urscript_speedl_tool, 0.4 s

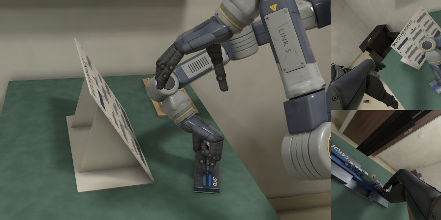R 130 635 978, 4 95 -32, 98 -9 -16, 0, tips 14 39 125, 16 55 126, 7 44 67, -10 41 60, -22 40 54. L 65 334 810, 0 100 0, 99 0 -16, 96, tips 15 12 123, 21 -106 124, 4 -106 125, -13 -107 122, -28 -104 102. Base. Camera 676, 1 44 90, 100 -3 0

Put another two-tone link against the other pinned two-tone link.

speedl(in_tool([0.006, 0.000, -0.003, 0.00, 0.00, 0.00]), a=5) # right
rq_move(255) # right
set_thumb([-0.004, -0.013, 0.005]) # right
set_index([-0.003, 0.014, 0.006]) # right
set_middle([0.000, 0.000, 0.000]) # right
set_ring([0.000, 0.000, 0.000]) # right
set_little([0.000, 0.000, 0.000]) # right
speedl(in_tool([0.000, 0.000, 0.000, 0.00, 0.00, 0.00]), a=5) # left
rq_move(0) # left
set_thumb([0.000, 0.000, 0.000]) # left
set_index([0.000, 0.000, 0.000]) # left
set_middle([0.000, 0.000, 0.000]) # left
set_ring([0.000, 0.000, 0.000]) # left
set_little([0.000, 0.000, 0.000]) # left
set_base([0.000, 0.000, 0.000])
